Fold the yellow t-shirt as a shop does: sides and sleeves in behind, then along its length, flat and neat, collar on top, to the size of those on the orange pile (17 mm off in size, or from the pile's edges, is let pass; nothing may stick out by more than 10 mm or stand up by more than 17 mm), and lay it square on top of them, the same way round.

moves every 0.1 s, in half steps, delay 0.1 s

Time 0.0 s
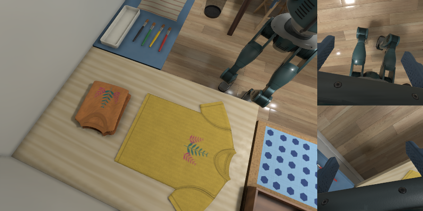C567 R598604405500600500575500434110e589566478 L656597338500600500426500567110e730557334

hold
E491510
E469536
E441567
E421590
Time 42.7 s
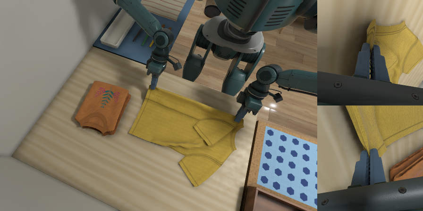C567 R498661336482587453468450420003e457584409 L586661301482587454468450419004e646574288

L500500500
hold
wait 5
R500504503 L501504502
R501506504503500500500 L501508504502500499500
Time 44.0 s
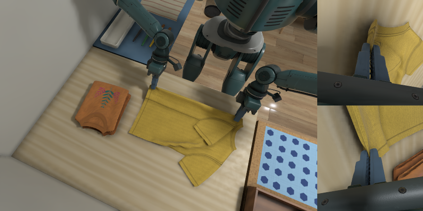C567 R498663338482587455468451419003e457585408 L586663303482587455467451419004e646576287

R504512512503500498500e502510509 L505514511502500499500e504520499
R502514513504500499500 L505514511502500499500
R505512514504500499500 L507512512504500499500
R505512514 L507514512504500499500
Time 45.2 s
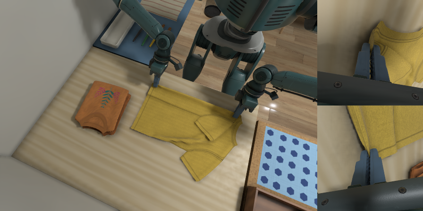C567 R501669344483590460467457416003e457588409 L589669308484590459466456417004e647583287

R500500500500500500523 L500500500500500500522
hold
hold
hold
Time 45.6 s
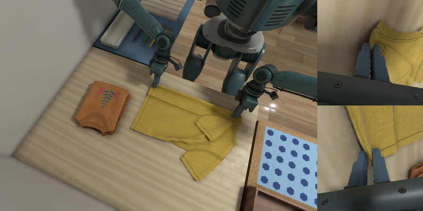C567 R501669344483590460467456416014e457588409 L589669308484590459466456417004e647584287

hold
hold
hold
hold
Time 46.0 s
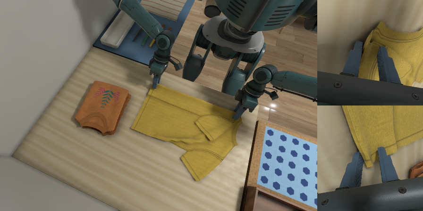C567 R501669344483590460467457416026e457588409 L589669308484590459466456417026e647583287

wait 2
R501492504503500498500 L504492505504500499500
R503482510509500496503 L504480509510500497503
R504470512514500492500 L505468511515500494500
R503462510518500491500 L504460512520500493500
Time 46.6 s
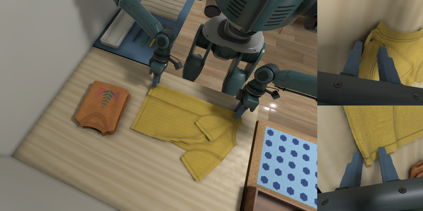C567 R501667345485591463466460415029e457586410 L590667309485591462466459415029e649581287

R502456509521500492500 L502456509521500492500
R502454506520500493500 L502456506520500493500
R501456502515500494500 L500456500515500494500e513456508
R496458495511500495500 L498458494511498495500e512456506
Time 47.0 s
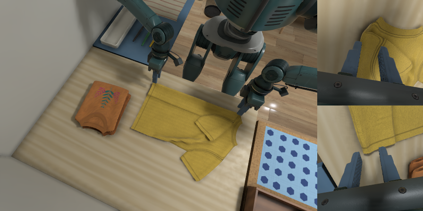C567 R502658347490596476464474410029e457582411 L590658311490597476464474411029e653573288

R491458487509500496500 L492460486509500496500
R486458478508500497500 L489460478509500496500
R484460472509500498500 L490460473508500497500
R482462471509500498500 L488462469508500497500
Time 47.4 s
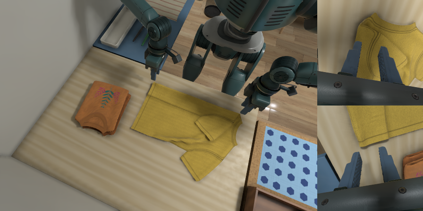C567 R500649344494598483464481409029e457579411 L589649309493598483463482409029e655565290

R482466469509500496500 L485466466509500498500
R481472467509502496500 L487470465510500497500
R481478467508500497500e501482474 L487474465508500497500
R482484469506500498500 L487478465505500496500
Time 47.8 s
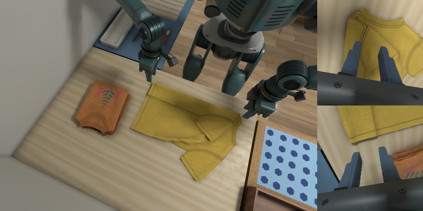C567 R496642338496599490463489408029e457576405 L586642302495599490463489408029e658561291

R482488471504500499500 L488480467503500498500
R482490471 L490480465503500498500e493488500
R480490470502500499500 L490482463504500499500
R480492470504500499500 L489484461
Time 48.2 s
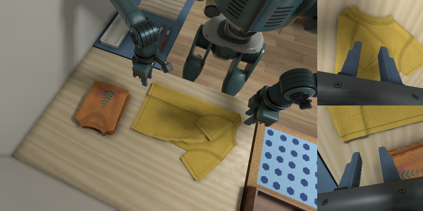C567 R492639331497600493463492407029e457573400 L584637294497600493463493408029e657560291

R480494470 L489486461502500499500
R482492469502500499500 L489484458502500499500
R481492467502500499500 L489484458503500498500
R481494467503500500500 L491486457
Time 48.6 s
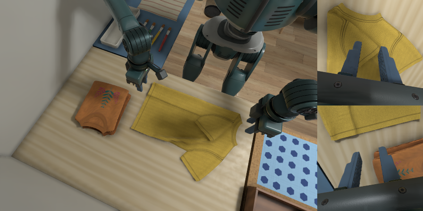C567 R488637325499600495463495407029e458572395 L581634286498600495463495407029e655560291

R480494465503500500500 L490488455503500500500
R478496467503500498500 L490490453503500500500
R478496467 L490492453503500498500
R478496467502500499500 L490494453
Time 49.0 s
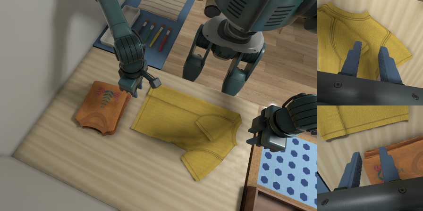C567 R484635317499600498463498407029e459572389 L579631276499600498463497407029e652561290

R480498470503500500500 L491496457502500499500
R484500472 L493498460
R487500479 L494498472
R491500487500500500500 L497498482500500500500
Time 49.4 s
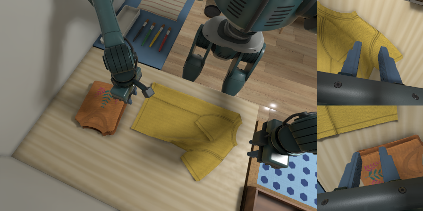C567 R480635312500600499463499407029e461572384 L578630268500600499463499407029e648562289

R496500495 L498500491
hold
L500500500
hold
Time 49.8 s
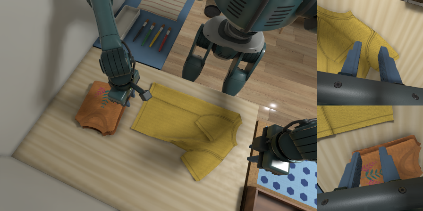C567 R479635309500600500463500407029e461572382 L577630264500600500463500407029e647563289

B501500500
B509496500
B522491500
B532487500
L495504496502500499500 B531488500
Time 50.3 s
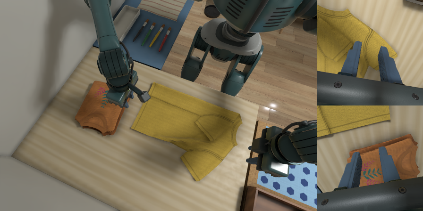C567 R476634307500600499463499407029e458572379 L574629262500600499463499407029e644563286

B519493500
hold
L505496504
hold
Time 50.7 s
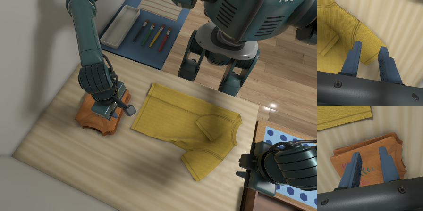C567 R469635299500600500463500407029e452572372 L567630254500600500463500407029e637563279

hold
hold
hold
R506502498 L487506499500506500500
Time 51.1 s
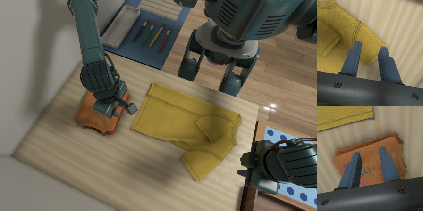C567 R470635299500600499463500407029e452572373 L568630255500600500463500407029e638563279

R508508494 L473514497500510500503
R513514491 L459522498500516500500
R517518490 L450530497500522500500
R520524490 L449534495500524500500
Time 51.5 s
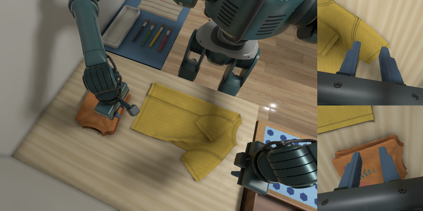C567 R471637298500600499463499407029e453572371 L563633254500600500456500410032e632565279

R517528490500500500503 L450536497500524500500
R516530491 L453538497498524501500
R514532492 L459540498498524501500
R514534492 L463542500500526500500
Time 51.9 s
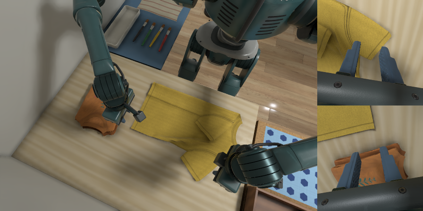C567 R475642296500600500463500407032e454575368 L552640254500600500441500419032e621570279

R512536493 L466544500500524500500
R511538495 L468544501500524500500
R509540496 L473546500500522500500
R508544497 L476548501500518500500
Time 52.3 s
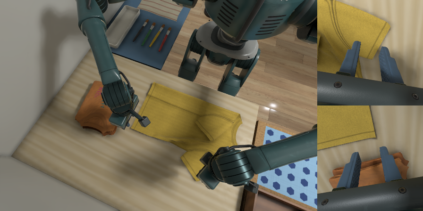C567 R478650295500600500463500407032e455578365 L545649254500600500427500431032e613577280

R506548498 L480550503498516501500
R506546498 L482546503498512501500
R506542498 L488542501500510500500
R503532498500500500500 L491532502500508500500
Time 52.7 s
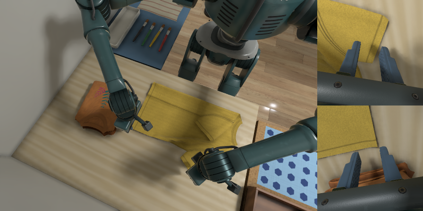C567 R479660294500600500463500407032e456582362 L540660254500600500420500441032e607584281

R501522502 L496522501
R500510500 L498510501500502500500
hold
hold
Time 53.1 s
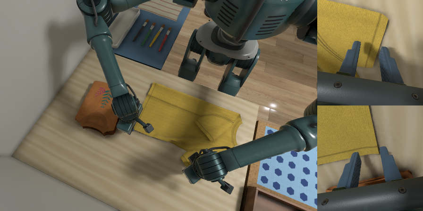C567 R480665294500600500463500407032e457585361 L539665254500600500417500444032e604587283

L500500500
R501500502
R502504503 L501504502
R505508504 L503508500
R506510505 L503510500
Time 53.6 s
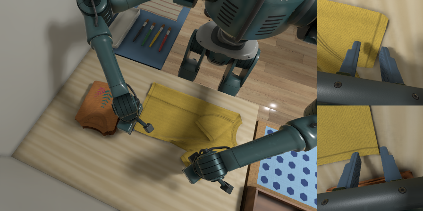C567 R480665294500600500463500407032e457585361 L539665255500600500417500444032e604587283

R504508505 L503508500
R504508505 L502510503
R504510505 L502510503
R502512503e502500496 L501512502
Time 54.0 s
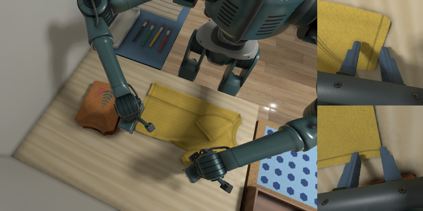C567 R481667295500600500463500407032e457586361 L539667255500600500417500444032e605588282

R501512502e502500496 L500510500
R502510499e502500496 L500512500
R500510500 L500512500
R500510500 L500510500
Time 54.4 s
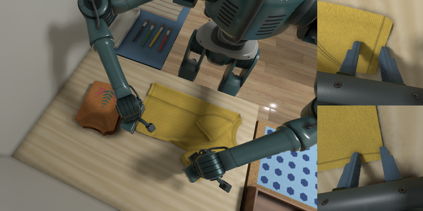C567 R481670296500600500463500407032e457586361 L540670255500600500417500444032e605589283

R500512500 L500510500
R500510500 L500508500
hold
L500502500
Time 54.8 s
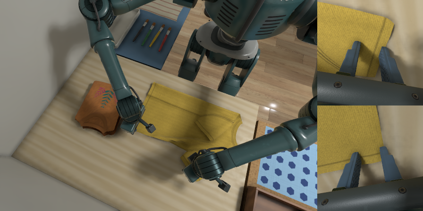C567 R481672296500600500463500407032e457587360 L540672255500600500417500444032e604591283

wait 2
L500502500
R500504500 L500504500
R500506500 L500506500
hold
R500506500 L500506500
R500508500
R501508502502500499496 L501508502501500502496
R502506503
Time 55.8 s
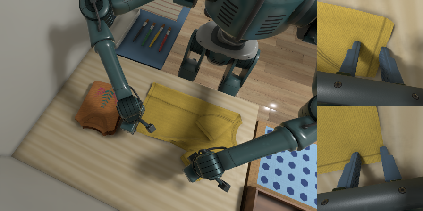C567 R481672296500600500463500407032e458587360 L540672255500600500417500444031e604591283

R501506504500500500490 L504508502500498500496
R501508504
R501508504500500500497 L504506502502500499496
R502508506 L505508504
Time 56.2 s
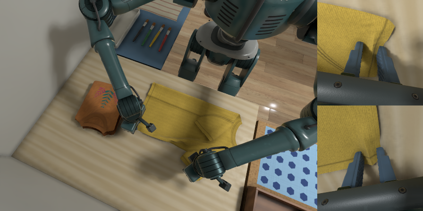C567 R482672296500600500463500407019e457587361 L540672255499600499418499443020e605591283

R502506506502500499496 L504508502502500499496
R502508509 L505508504
R502508506500500500496 L504508502500500497496
R502506506 L505506504
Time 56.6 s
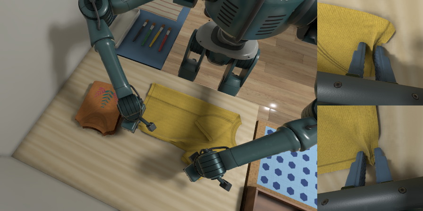C567 R482672297500600500463500407012e457587361 L540672255499600500418499443013e606591282

R502508506501500502497 L504508502500500500497
R502508506 L504508502
R502506506502498499495 L504508502502500499495
R502508506 L504508502500500497495
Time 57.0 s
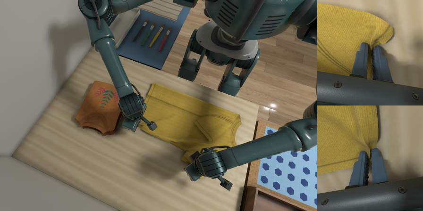C567 R483672298499600500463499407004e457587362 L541672256499600500418499443006e606590282

R501508504 L504508502
hold
hold
L504506502502500499490
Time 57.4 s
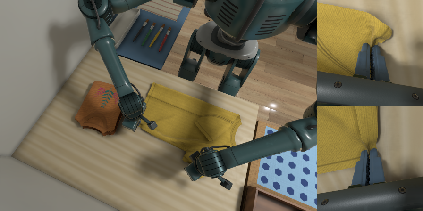C567 R483672298500600500463500407002e457587362 L541672256499600499418499443004e607590282

L504508502
L503508500
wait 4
R500504503 L503502500
R501502504 L504494502499498498500
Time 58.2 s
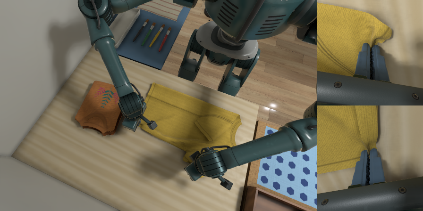C567 R483672298500600500463500407002e457587362 L541672256499600500418499443003e607590282

R501498504500502500500 L504484505
R501494504498502501500 L502474506498496501500
R500492503 L502470506498494501500
R500490503498500501500 L504472509497494500500
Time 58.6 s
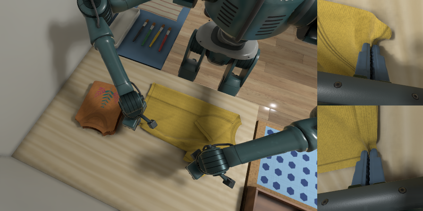C567 R483671299500600499463499407002e456586363 L542668257499600499419499441003e608588281

R500490503497500502500 L504474512497492500500
R502490503496500501500 L503476515497488502500
R504490505496500501500 L506478515497486502500
R502490506497500502500 L509480518497486502500
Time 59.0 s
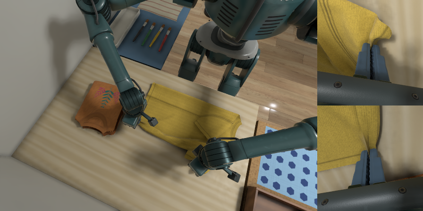C567 R483669300499600497463497407002e455585365 L543662260499600496423497436003e611583280

R503492508497500502500 L507480520497486502500
R503494508494500502500 L509482518495486504500
R502494506494500502500 L508484521495486504500
R502492506494500502500 L509484523495484504500
